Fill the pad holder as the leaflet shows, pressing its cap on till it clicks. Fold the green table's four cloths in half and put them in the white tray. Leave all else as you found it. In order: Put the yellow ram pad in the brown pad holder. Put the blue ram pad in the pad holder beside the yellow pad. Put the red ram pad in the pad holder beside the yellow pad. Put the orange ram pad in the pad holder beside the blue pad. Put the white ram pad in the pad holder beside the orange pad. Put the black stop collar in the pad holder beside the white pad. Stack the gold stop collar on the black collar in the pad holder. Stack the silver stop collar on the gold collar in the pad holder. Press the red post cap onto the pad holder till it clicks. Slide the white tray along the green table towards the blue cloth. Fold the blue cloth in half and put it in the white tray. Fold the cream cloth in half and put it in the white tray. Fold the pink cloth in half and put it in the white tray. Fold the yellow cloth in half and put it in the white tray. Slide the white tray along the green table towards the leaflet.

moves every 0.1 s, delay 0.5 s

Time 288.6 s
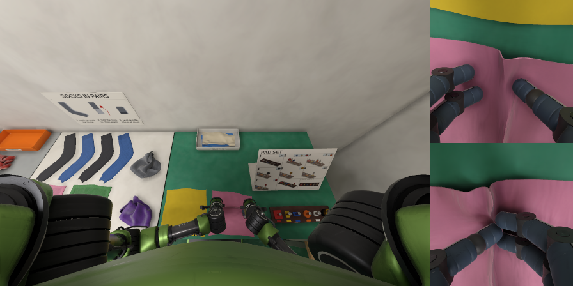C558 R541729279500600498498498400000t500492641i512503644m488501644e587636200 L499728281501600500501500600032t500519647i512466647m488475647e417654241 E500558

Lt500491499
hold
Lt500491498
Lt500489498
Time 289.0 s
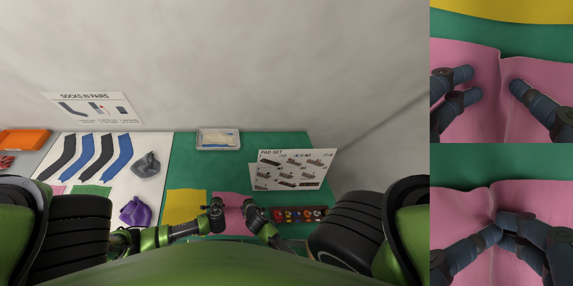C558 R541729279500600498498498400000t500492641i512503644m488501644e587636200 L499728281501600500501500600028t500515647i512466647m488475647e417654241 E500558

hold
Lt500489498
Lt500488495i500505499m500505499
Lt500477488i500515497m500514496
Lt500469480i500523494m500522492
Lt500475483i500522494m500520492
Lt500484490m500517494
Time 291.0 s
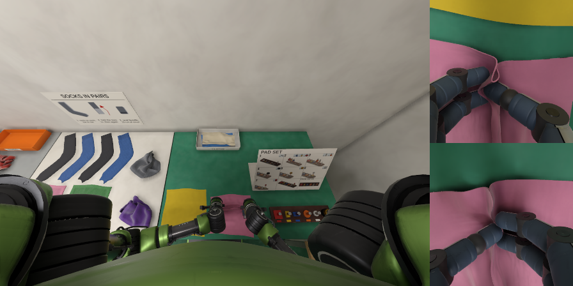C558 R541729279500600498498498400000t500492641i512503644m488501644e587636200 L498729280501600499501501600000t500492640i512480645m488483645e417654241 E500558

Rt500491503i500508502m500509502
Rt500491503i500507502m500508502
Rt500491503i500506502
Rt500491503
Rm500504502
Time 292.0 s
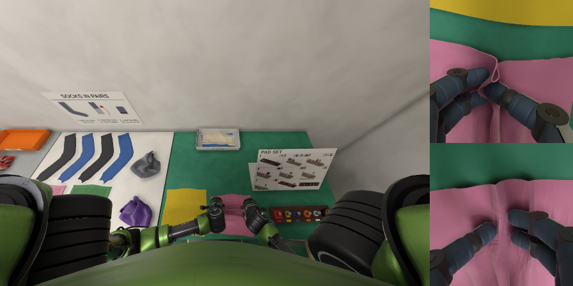C558 R541729279500600499498499400012t500486645i512515647m488516647e588636200 L499729281501600499501501600000t500492640i512480645m488483645e417654241 E500558

R500499499t500488502i500507501m500507501
R500499498t500488500i500509500m500510500
R500499496t500497499i500509500
R499499495m500505499
R499500495t500502499i500501500m500498499
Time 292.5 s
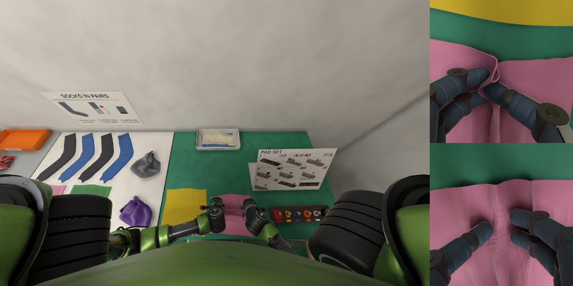C558 R541728279500600500498500400019t500481646i512518647m488517647e590635202 L499729281501600499501501600000t500492640i512480645m488483645e417654241 E500558

R500500496t500508497i500492498m500492498
R500501496t500516495i500485496m500486497
R500502497t500521492i500481494m500483495
R499504499t500515495i500487496
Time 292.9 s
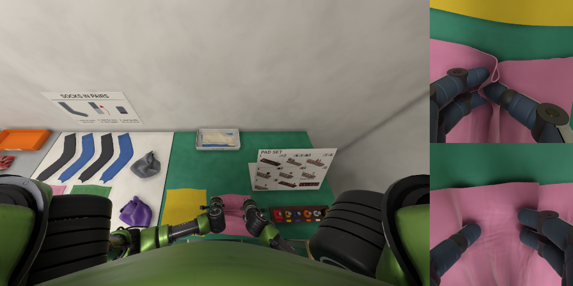C558 R541728278501600500498500400037t500471646i512525647m488526647e592635203 L498729280501600499501501600000t500492640i512480645m488483645e417654241 E500558

R499505500t500490504i500509503m500508503
R499505500m500513504
hold
Rt500491503i500510503m500511503
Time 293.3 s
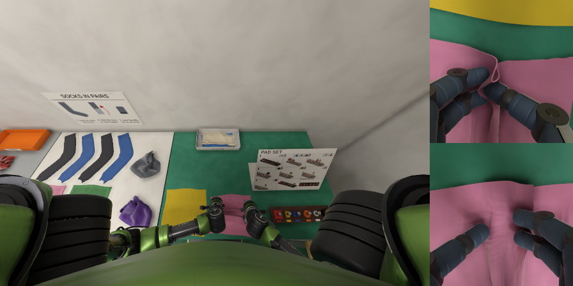C558 R541728276501600500498500400016t500483643i512516645m488516645e596634205 L498729280500600499501501600000t500492640i512480645m488483645e417654241 E500558

Rt500491503i500510503m500511503
Rt500490503i500511503m500511503
Rt500489503i500511503m500511503
Rt500488503i500512503m500512503
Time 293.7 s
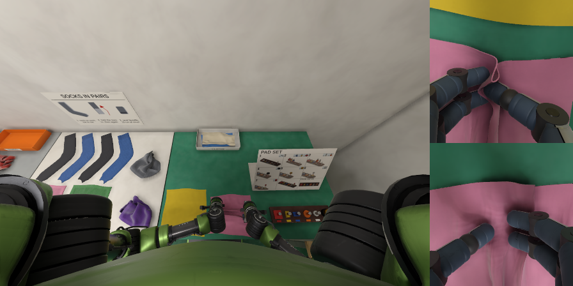C558 R541729276501600501498501400014t500484643i512515644m488514644e596634206 L498729280500600499501501600000t500492640i512480645m488483645e417654241 E500558

Rt500488503i500512503m500512503
Rt500488503i500512503
Rt500488503m500511503
Ri500511503
R501505501m500510503
R501504502t500490502
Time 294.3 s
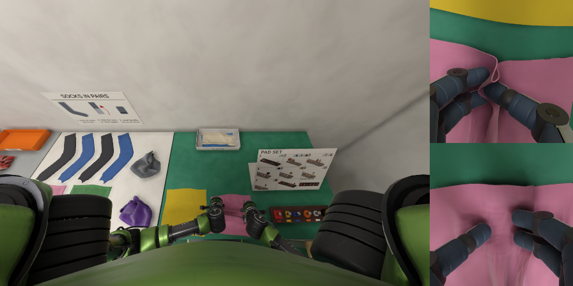C558 R541729276500600501498501400021t500481644i512519645m488519645e597634206 L498729281501600499501501600000t500492640i512480645m488483645e417654241 E500558

R501504505t500490502
R501504507i500509502
R501505510t500493501
R501505512t500495500i500505501m500504501
R501505513t500498500i500501501m500500501
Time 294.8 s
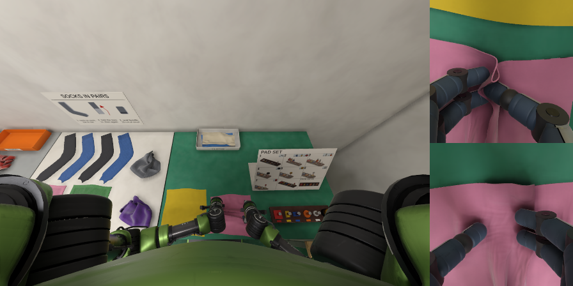C558 R540729276500600501498501400028t500477646i512522646m488522646e596634206 L498729281501600499501501600000t500492640i512480645m488483645e417654241 E500558

R501506513t500500501i500496500m500495500
R501506512t500502500i500492499m500490499
R501505511t500506499i500487499m500485499
R501502509t500505499i500483498m500481498
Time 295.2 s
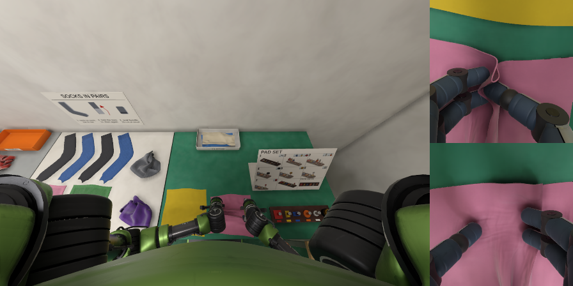C558 R541728279500600500498500400041t500471647i512529648m488529648e590635202 L499729281501600499501501600000t500492640i512480645m488483645e417654241 E500558

R501498507t500505499i500481498m500478497
R501494504i500485497m500476495
R501490500501500501500t500496499i500502499m500492497
R501489495t500488500i500514500m500513500
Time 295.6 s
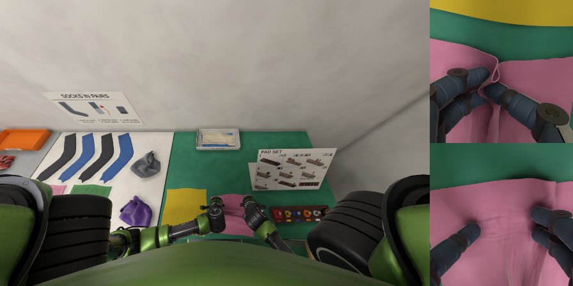C558 R541728282501600498498498400049t500471647i512537649m488538649e583637200 L499729281501600499501501600000t500492640i512481645m488483645e418654242 E500558

R500491492m500517501
R500495492m500513501
R500498492
R500500494i500502500
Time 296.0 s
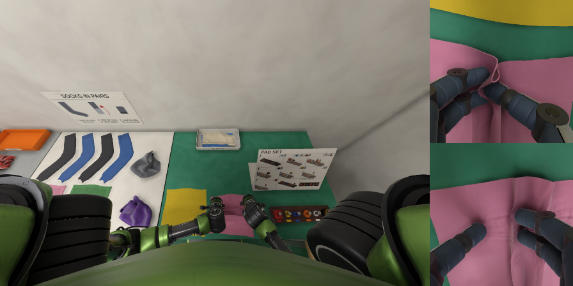C558 R541727284500600499498499400025t500477646i512520647m488519646e581637199 L498729280500600499501501600000t500492640i512480645m488483645e417654241 E500558

R499501495
Rm500501500
R499501499
R500501500
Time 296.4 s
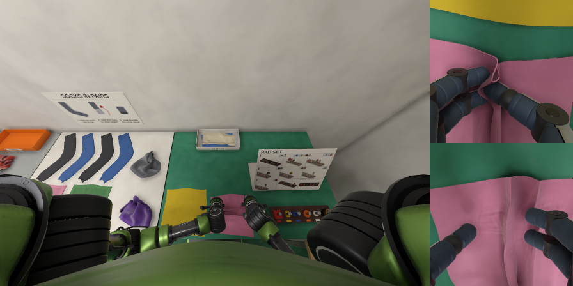C558 R541724281500600500498500400048t500466646i512532647m488531646e584635198 L498729281501600499501501600000t500492640i512480645m488483645e417654241 E500558

hold
hold
hold
R499500497500500499500t500501500i500499500m500499500
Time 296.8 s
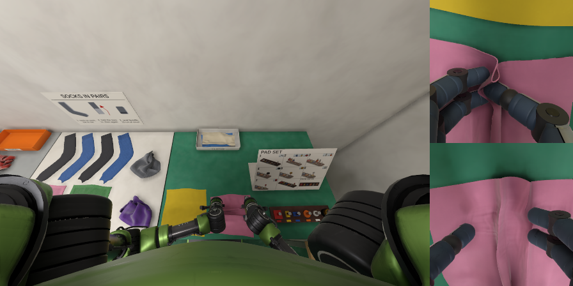C558 R541724279499600500498500400051t500465646i512534647m488533646e588634199 L498729280500600499501501600000t500492640i512480645m488483645e417654241 E500558

R498500494t500509498i500493499m500494499
R498500493t500504500i500497500m500497500
R500501494t500508498i500493499m500493499
R500503496500501500500t500516495i500487497m500486497
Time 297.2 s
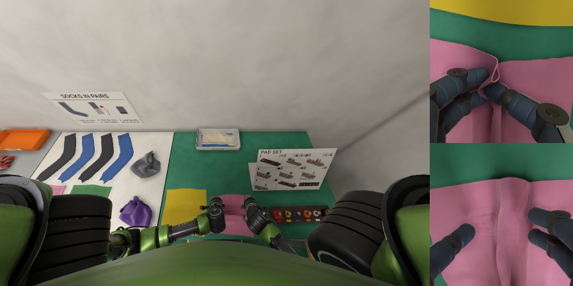C558 R541725279499600500498500400051t500465646i512534647m488534646e588634199 L498729280500600499501501600000t500492640i512480645m488483645e417654241 E500558

R500506497t500498501i500500501m500500501
R499508499i500505501
R499509499
R500509500m500503500
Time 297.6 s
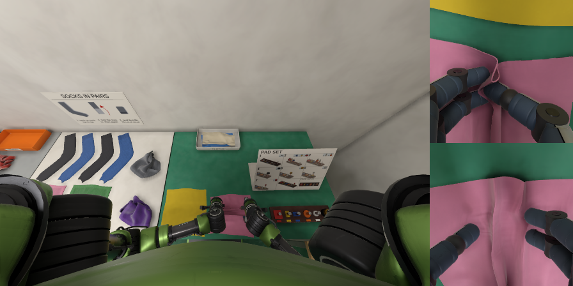C558 R541725278500600500498500400044t500470645i512530646m488531646e593634202 L498729280501600499501501600000t500492640i512480645m488483645e417654241 E500558

R500507500t500499500i500501500
R500505500
hold
Rt500499500
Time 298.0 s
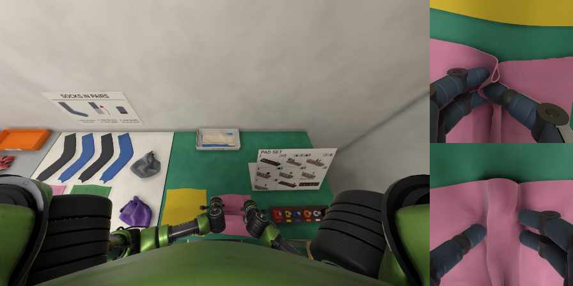C558 R541726277500600500497500400036t500473645i512526646m488526646e595634204 L498729280500600499501501600000t500492640i512480645m488483645e417654241 E500558

hold
hold
Rt500504500i500496500m500496500
hold
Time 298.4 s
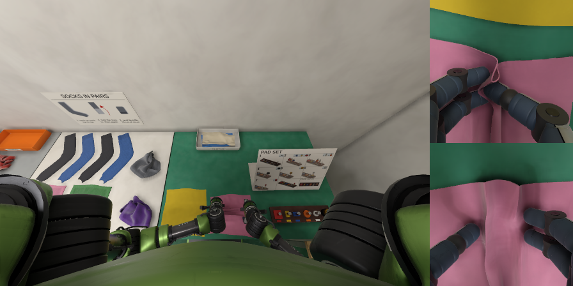C558 R541729277500600500497500400042t500470645i512530646m488529646e595635205 L498729280500600499501501600000t500492640i512480645m488483645e417654241 E500558

hold
Rt500499500i500495500m500495500
hold
Ri500499500m500495500
hold
Ri500501500m500495500
Rm500498500
Rt500511498i500492499m500492498
Rt500522493i500483495m500483495
Rt500530488i500476492m500476491
Rt500523490i500477493m500479493
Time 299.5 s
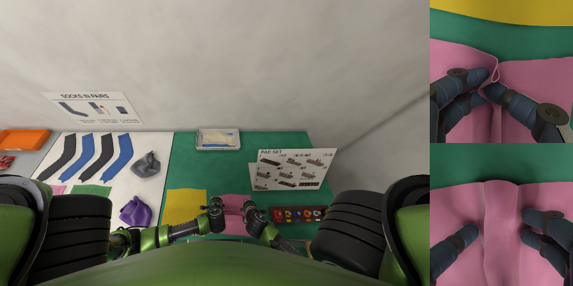C558 R541729277500600500497500400041t500469645i512528646m488526647e595635205 L498729281500600499501501600000t500492640i512480645m488483645e417654241 E500558

Rt500514495i500485496m500485496
Rt500509497i500489497m500489497
Rt500511496i500488496m500488496
Rt500512495i500487495m500487495
Rt500513495m500486495
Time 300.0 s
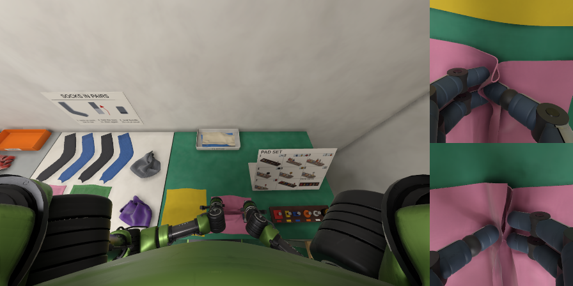C558 R541729276500600500497500400000t500493637i512510641m488508641e595635205 L498729280500600499501501600000t500492640i512480645m488483645e417654241 E500558

Rt500514494i500486495m500486494
Rt500515493i500486494m500485493
R500498500t500514493m500485493 L499499500t500485489i500514495m500519493
R500494500t500513494i500487494m500486494 L499494500t500486490i500513495m500518493
R499486501 L499486500t500486491i500512496m500518494
R499476501t500512494 L499476500t500487491m500517494
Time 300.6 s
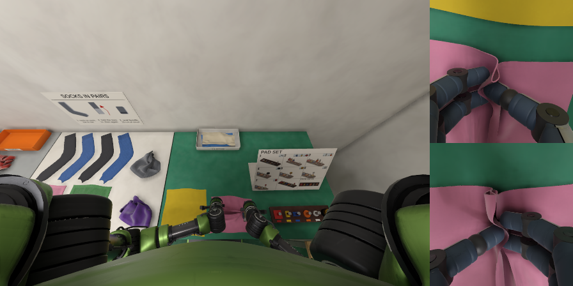C558 R541729277500600500497500400000t500494640i512507643m488506643e595635205 L498729280500600499501501600000t500492640i512480645m488483645e417654241 E500558

R498467501i500487495 L498468500
R498462501m500487494 L498462501501500501500t500487491
R495459504 L496459504i500511496
R493459508 L493458507t500487492
R489460512501500500500t500513494 L489460512501500500500m500516494
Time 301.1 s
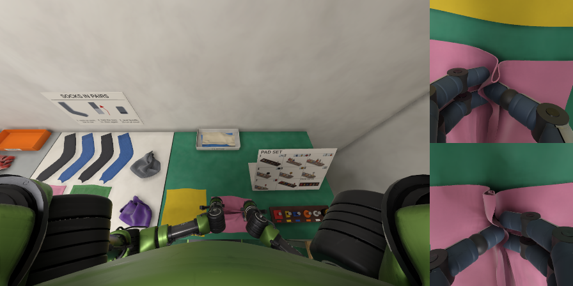C558 R540727276500600500497500400000t500494640i512507644m488505644e595634204 L498727280500600499501501600000t500492640i512480645m488483645e417653241 E500558

R485463516 L486463516502500500500
R483466520502500500500m500487494 L483467520
R482469524502501500500 L482469524503500500500
R482473528502501500500 L482473528t500488492
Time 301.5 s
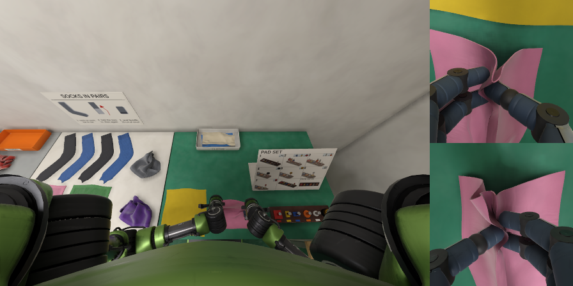C558 R540716277500600500497500400000t500494641i512506644m488505644e597631202 L498716281500600499501501600000t500493640i512480645m488484645e415653241 E500558

R483478533502501500500i500487494 L483478532503500501500
R485484537502501500500 L485484536503499501500
R487489540502500500500 L488489540503499500500
R489493541503500500500 L490494542503499500500
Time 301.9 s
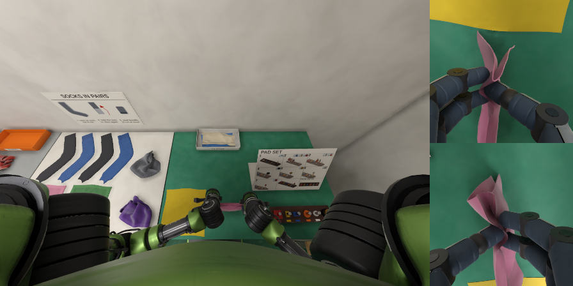C558 R535700283500600501497501400000t500494641i512506645m488505645e595634204 L493700286500600501501499600000t500492641i512480645m488483646e413652237 E500558

R491496542503500499500 L491496542503500500500
R491497542503500500500 L491497542503500500500
R491497542503500500500 L491497542503499500500
R492497542503500500500 L492497542503499500500
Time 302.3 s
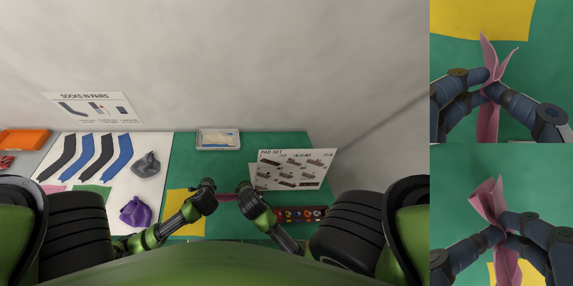C558 R530692292500600503496503400000t500494641i512506645m488505645e584642209 L488692296500600503501497600000t500492641i512480645m488483646e416652232 E500558

R493497542503500500500 L493497542504499500500
R495497543503500500500 L494497542
R496498542503500500500 L496498542503500500500
R498498542503500500500 L498497543504500500500
